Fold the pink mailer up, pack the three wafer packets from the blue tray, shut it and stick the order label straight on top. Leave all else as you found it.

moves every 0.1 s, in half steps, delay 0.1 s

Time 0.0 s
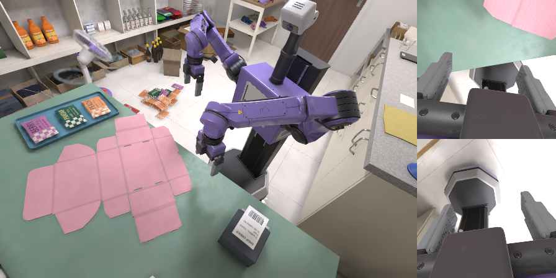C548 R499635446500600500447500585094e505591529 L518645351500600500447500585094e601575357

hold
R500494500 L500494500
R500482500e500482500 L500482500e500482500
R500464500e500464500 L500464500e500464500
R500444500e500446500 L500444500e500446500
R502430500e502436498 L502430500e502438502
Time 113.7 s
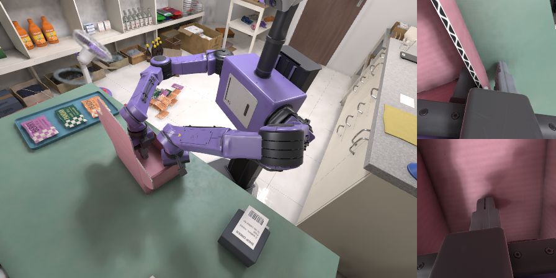C548 R457674372508599490429499429000e461621461 L493673360511599509597487522029e549576318

L504526499
L504516501
L504512501
hold
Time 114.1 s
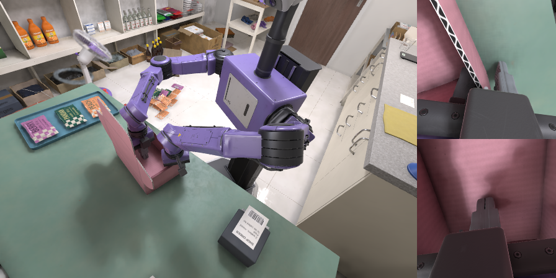C548 R457674372508599490429499429000e461621461 L493673359511599509597487522029e549576318

hold
hold
hold
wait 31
L502502500507498491515
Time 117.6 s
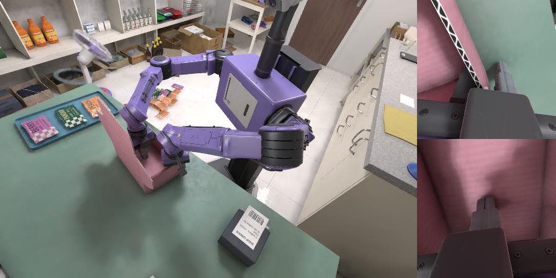C548 R457674372509599490429499429000e461621461 L493673360511599510597487522029e549576318

R500512500 L502484500
R490482498 L502444500
R480444497500498498500 L500400500507498493500e535468497
R471406502 L500362500e546454501
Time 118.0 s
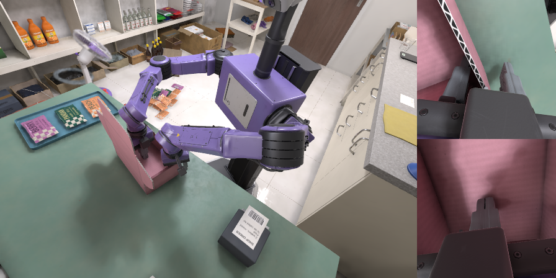C548 R456674372509599491429500429000e461621461 L494670359514598512596484522044e550576318

R474378508 L502352502e547450508
R477372517 L504386503e535462508
R476378521
R481412515
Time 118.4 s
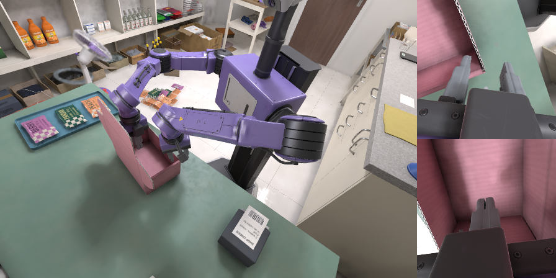C548 R452656373509599490430500429000e460613461 L494650359515598513596483523044e557569319

R488448510
L500498500
hold
hold
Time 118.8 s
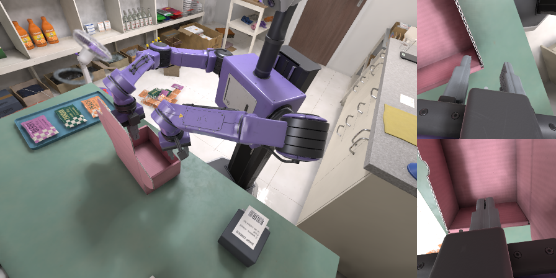C548 R450647375510599490430500429000e460606462 L494648360515598513596482523044e558568319

L500500500
hold
hold
hold
R502500500 L502500502
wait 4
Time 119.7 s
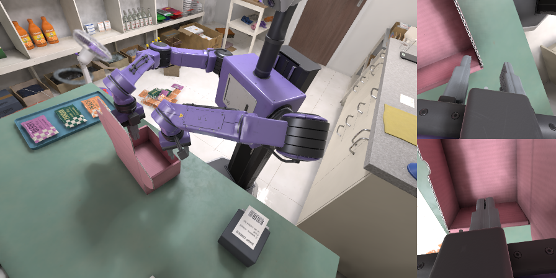C548 R450647375510599490430500429000e460606462 L494648360515598513596482523044e558568319

R524500528500500500540e495504534 L504498485507490507500
R546500556500500500540e490508561 L509496469512478514500
R566500581500500500540 L513494456519470521500
R577500591500498500540 L516492450521466524500
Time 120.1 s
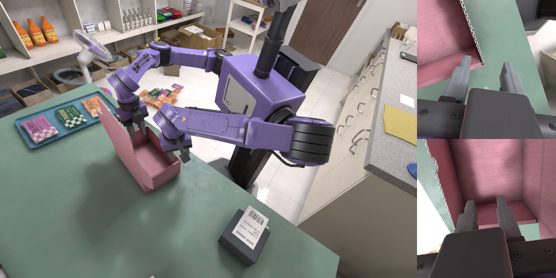C548 R453647379509599490430500429040e460607465 L494648357511598517595485528044e561568317

R578500593500498498540 L516494448523466524500
R575502591500500498519e504498592 L514494448523464524500
R556502568e504502563 L515494446523464524500
R534500540502500498500e503502535 L515492446521466524500
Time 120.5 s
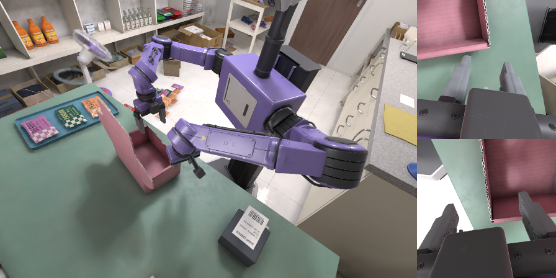C548 R465647393509599490430499428088e459606480 L497646349494596529590493543044e575572308

R516500517 L515492446521466524500
R505500505 L515492444521466524500
L513492443523464524500
L514492448521466524500
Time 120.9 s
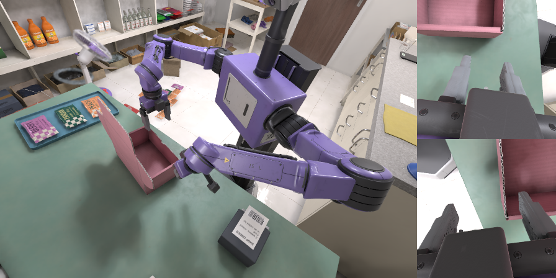C548 R468647396510599490430500428088e459607484 L499645341476590537581498559044e591580302

L510494463516476517500
L505496479509486509500
L501498492
hold
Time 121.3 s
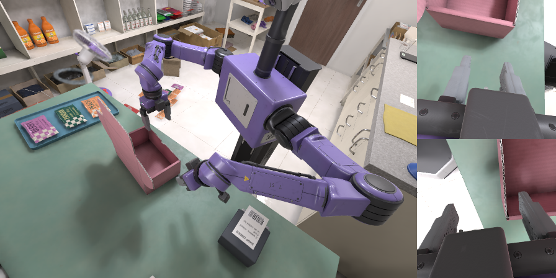C548 R468647396510599491430500428088e459607484 L501644335463584540573500569044e603591299

hold
hold
hold
hold
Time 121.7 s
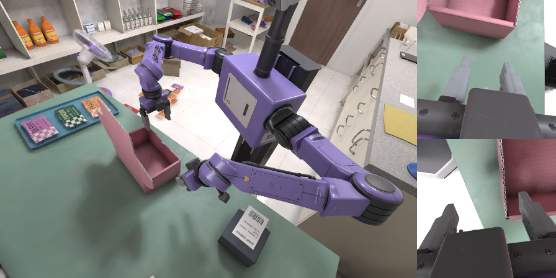C548 R468647397510599491430500428088e459607484 L501644335463584540573500569044e603591299

Re503480505
Re507450505
Re515416508
Re523394510
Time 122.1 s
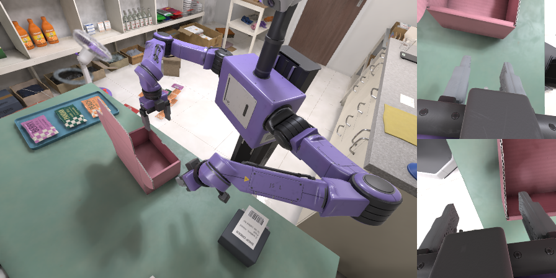C548 R468648397510599491430500428088e460605485 L500644335463584540573500569044e603591299

Re530386503
Re539384498
Re546384489
Re553384482
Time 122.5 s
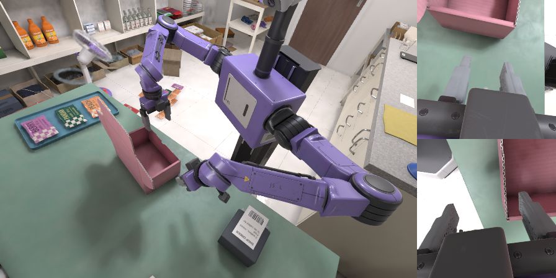C548 R468648396510599491431500428088e463588485 L501644335463584540573500569044e603591299

Re561386475
Re568390466
Re576396457
Re583402450
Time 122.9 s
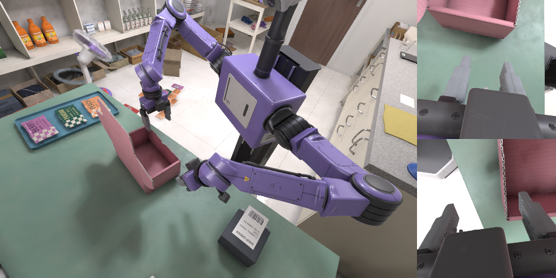C548 R468648396510599491431501428088e474567480 L501644335463584540573500569044e603591299

Re588410443
Re593420436
Re582438442
hold
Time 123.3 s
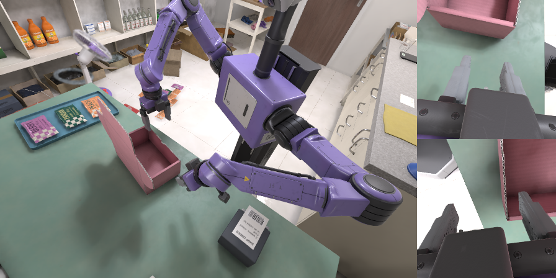C548 R468647397510599491431501428088e488554472 L501644335463584540573500569044e603591299

hold
hold
hold
hold
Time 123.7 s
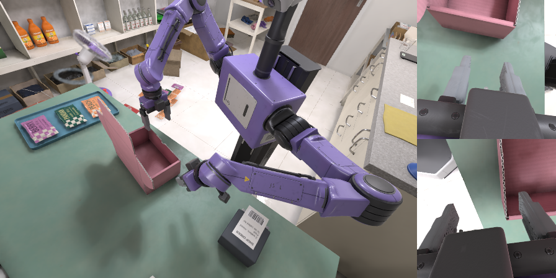C548 R467647397510599491430500428088e491552469 L500644335463584540573500569044e603591299

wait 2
B500500502
B500500507
B500500514
B500500521
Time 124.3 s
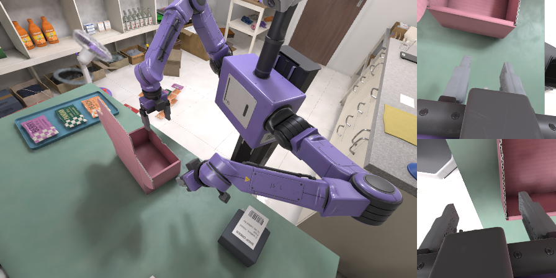C548 R468647396510599491431500427088e491552468 L501644334463584539572500570044e606591300

B500500527
R500500498 B500500532
B500500538
L502500500 B500500543
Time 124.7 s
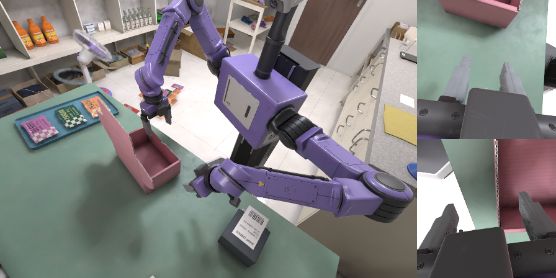C548 R470647389511599491436500423088e488552463 L508644330460584537567500574044e613591302

L502500498 B500500549
B500500554
B500500559
B500500564
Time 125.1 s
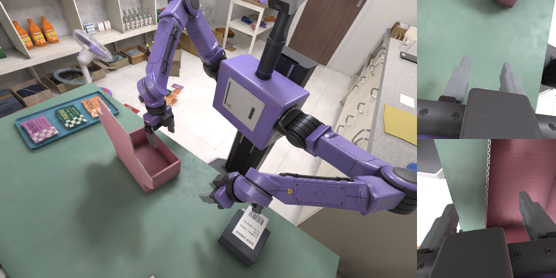C548 R477647375512599493446500416088e485552451 L521644322456584531557500582044e630591308

B500500569
R502500498 B500500573
L502500500 B500500576
B500500580
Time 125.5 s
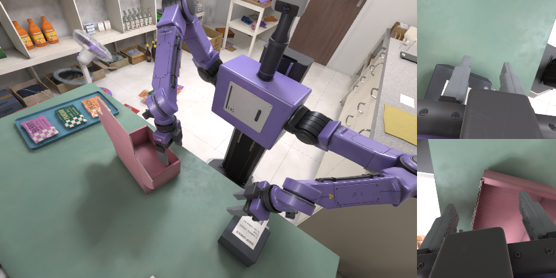C548 R488647358513599495463500407088e483552434 L542644314451584523541500591044e651591320

B500500583
B500500586
B500500588
B500500591
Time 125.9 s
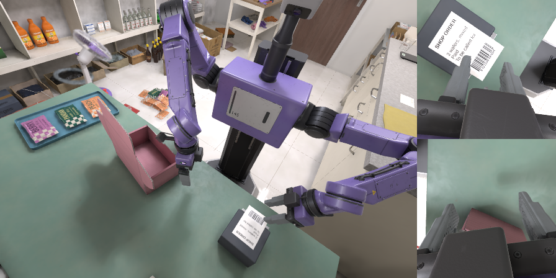C548 R507647340514599498485500401088e484552413 L570644309447584511520500598044e674592340

B500500593
B500500594
B500500595
B500500595
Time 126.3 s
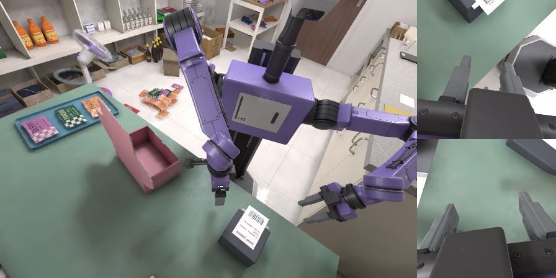C548 R532647326514599502510500400088e491552391 L600644311446584497494500600044e694592367

B500500595
B500500595
B500500594
B500500593
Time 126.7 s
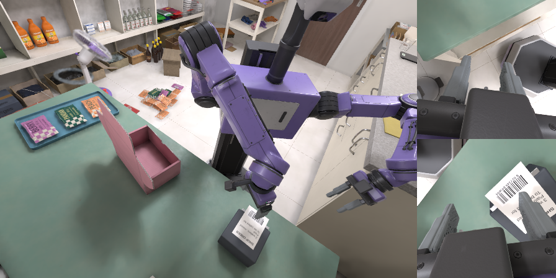C548 R564647317513599506538500408088e509552366 L633644324449584482466500594044e708592409

B500500591
B500500590
B500500587
B500500584
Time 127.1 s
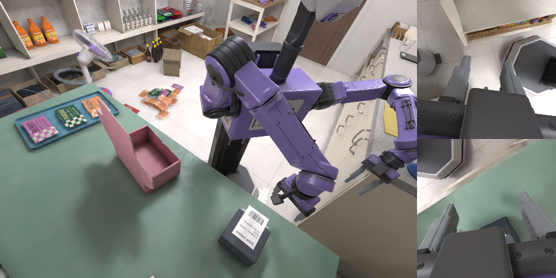C548 R589647318511599508558500418088e522552354 L655644339454584471446500584044e709592434

B500500581
B500500578
B500500574
B500500569
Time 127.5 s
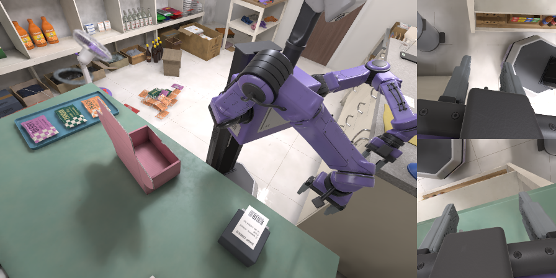C548 R617647325509599511576500435088e545552343 L676644362463584460427500568044e703592470

B500500565
B500500560
R498500500 B500500555
B500500550
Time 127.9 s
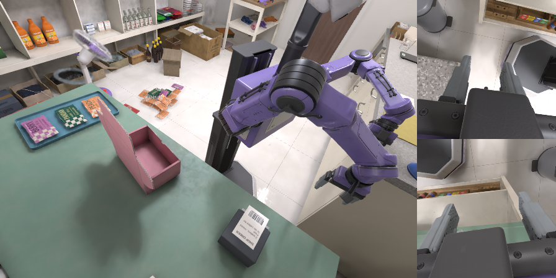C548 R633647332507599512585500448088e556552339 L685644378469584455417500556044e697592487

B500500545
L498500498 B500500539
R498498498 B500500533
B500500527
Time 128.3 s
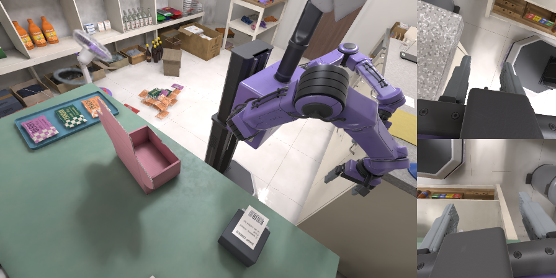C548 R644647340505599513591500459088e568552337 L691644393475584451410500545044e689592502

B500500521
B500500515
R498500500 L498500498 B500500509
B498500504
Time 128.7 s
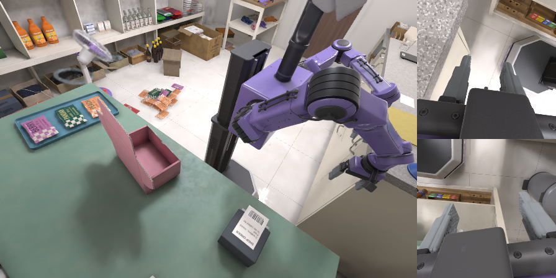C548 R650647345504599513594500465088e574552337 L693644400479584450408500539044e684591509

B489500500
B475500499
B460500499
B448500500
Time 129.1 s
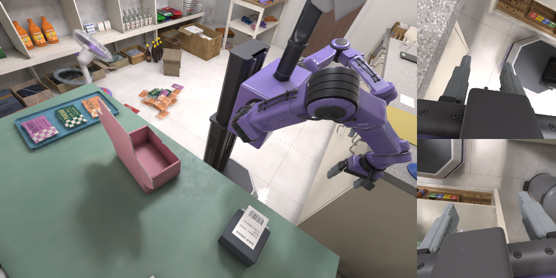C548 R648648347504599513594501466088e571552340 L691645402478584450408499538044e680591511

L495494505 B439500500
B435500500
B435500499
B439500499
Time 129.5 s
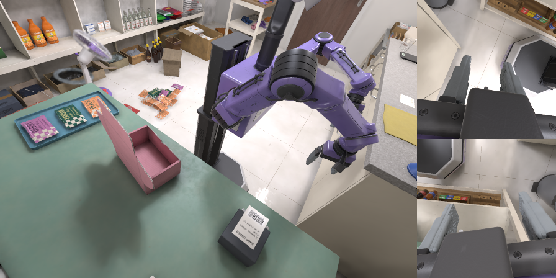C548 R629647362504599513594500466088e553552353 L672644417479584450408500538044e663591525

B447500500
B460500500
B475500500
B489500499
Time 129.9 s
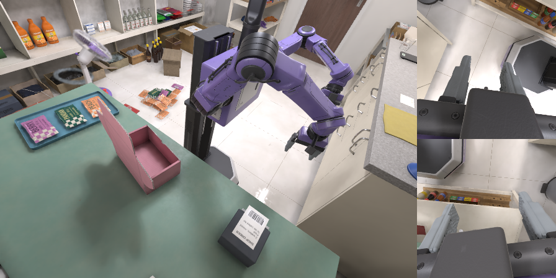C548 R612647375505599513594500466088e536552367 L655644430479584450408500538044e646591538

B498500494
B501500485
B501500473
R496500499 L496498499 B500500463
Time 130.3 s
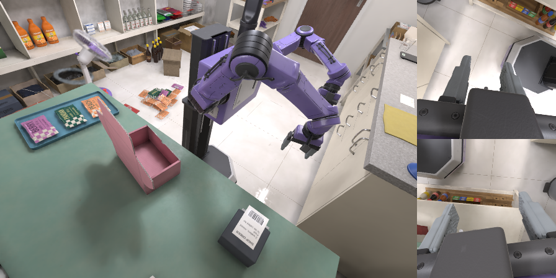C548 R609647374505599513593500463088e531552368 L653644428477584450409499541044e646591536

L496498497 B500500453
R498500498 B500500444
R498500498 B500500436
B500500429
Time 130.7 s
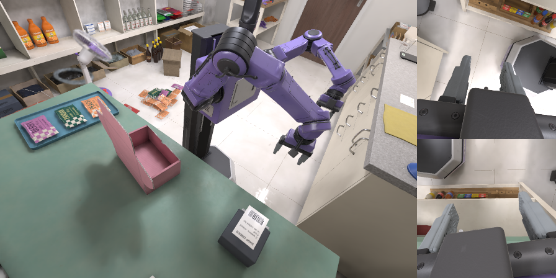C548 R598647367506599512588500453088e522552369 L648644416472584453414500551044e653591524

B500500423
L498500500 B500500418
R498500498 B500500415
L498500498 B500500413
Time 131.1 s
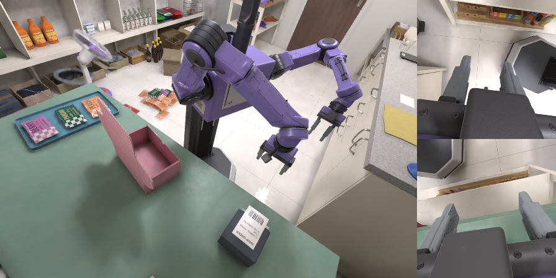C548 R577647356509599511577500436088e503552374 L636644393463584460426500567044e664591499

B500500411
B500500411
B500500412
B500500415
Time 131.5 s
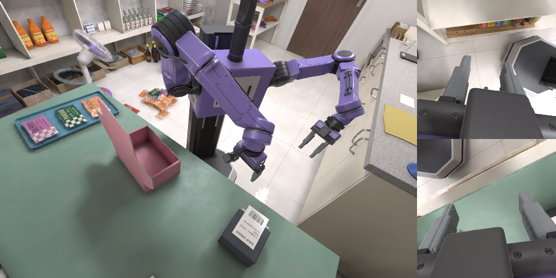C548 R550647349511599508559500419088e483552385 L617644371455584470444500583044e669591466

B500500419
B500500425
B500500431
L502500502 B500500439
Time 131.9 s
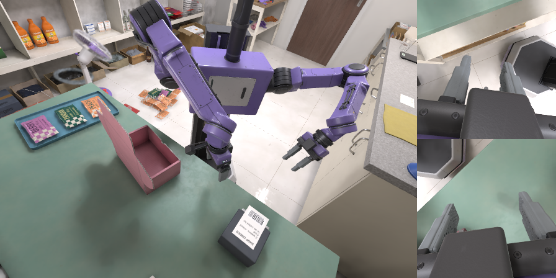C548 R522647349513599505538500407088e464552402 L592644354449584482466500594044e665591430

B500500447
R502500500 B500500456
B500500466
R504500501 L502500500 B500500476
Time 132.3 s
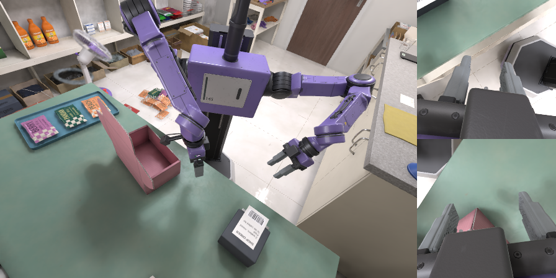C548 R508647352513599504525500403088e458552410 L577644348447584489479500598044e662591417

B500500487
L504500501
hold
hold
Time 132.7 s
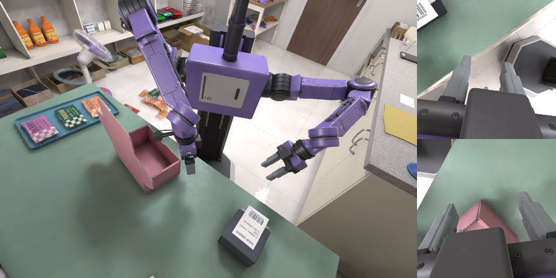C548 R503647353514599503521500402088e456552413 L572644346446584491484500599044e659591411

hold
R500500500
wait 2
R464496525500508502500
R425492549500516502500
